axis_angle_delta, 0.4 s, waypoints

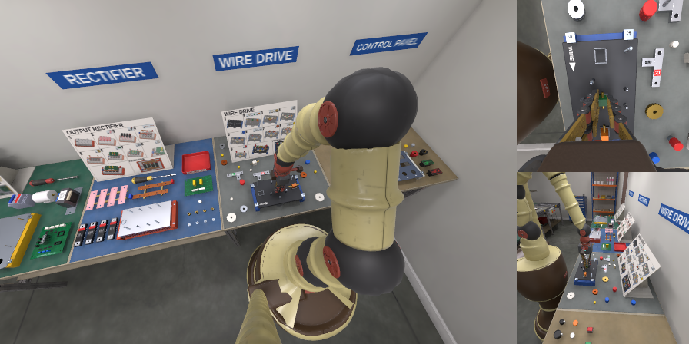R 388 -9 928, 0 0 -100, 100 -2 0, 15. Base. Camera 41 176 1730, 50 -12 -86, -23 -97 0

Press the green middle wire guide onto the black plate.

position: 0.0 0.0 0.1; rotation: -0.31 -0.67 0.68 0.1; gripper: 3.0
